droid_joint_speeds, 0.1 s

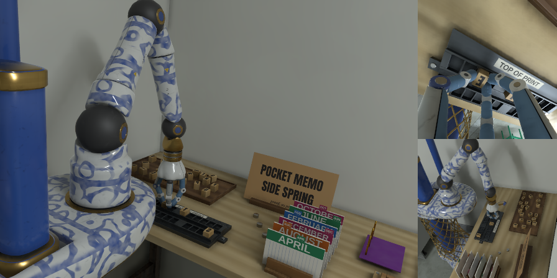R joints -21 37 -18 134 42 13 56, 375 14 38, -1 -3 -100, -1 -100 3, 15, tips 0 -28 146, 9 3 146, -9 3 147. Torso joints 590. Base. Camera -536 -602 611, 84 46 -30, 51 -86 10

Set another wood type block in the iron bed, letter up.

[0.00, 0.00, 0.00, 0.00, 0.00, 0.00, 0.00, 0.88, 0.000, -0.165, 0.021, 0.000, 0.069, 0.021, 0.000, 0.070, 0.010, 0.000, 0.000, 0.000, 0.00]
